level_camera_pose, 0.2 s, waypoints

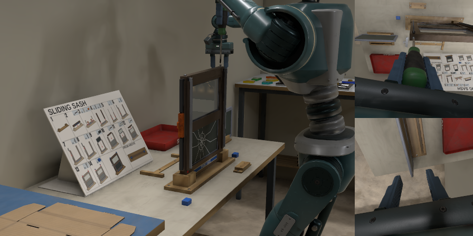R 180 244 2069, 2 100 0, -90 1 43, 44. L 160 30 1764, -2 100 -1, -61 -2 -79, 29. Base. Camera 558, 0 21 98, 100 0 0
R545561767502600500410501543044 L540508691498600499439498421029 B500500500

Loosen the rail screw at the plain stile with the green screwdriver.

L540509691499600500413499451000
